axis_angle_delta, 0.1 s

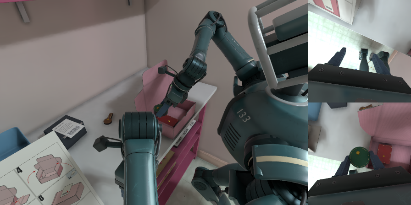R 382 -37 950, 50 10 -86, 14 -99 -4, 57. L 345 257 933, 12 -2 -99, -6 -100 1, 79. Base. Camera 207 457 1359, 31 -75 -58, -93 -37 -2

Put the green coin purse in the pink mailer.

right position: 0.0 3.6 -2.9; rotation: -0.24 0.02 0.97 6.2; gripper: 5.0
left position: 0.0 0.0 0.0
base: 0.0 0.0 0.0
